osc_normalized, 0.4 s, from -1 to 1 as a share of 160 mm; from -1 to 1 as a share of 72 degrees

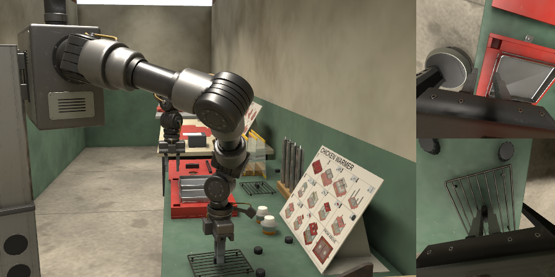R 363 -416 35, 0 0 -100, -28 -96 0, 11. L 515 214 112, 0 0 -100, 91 -42 0, 34. Base. Camera -155 -1243 566, 49 85 -20, 86 -50 0

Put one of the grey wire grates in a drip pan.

[0.127, 0.356, 0.252, 0.001, 0.000, -0.014, 1.00, 0.000, 0.000, 0.000, 0.000, 0.000, 0.000, 0.38, 0.000, 0.000, 0.000]
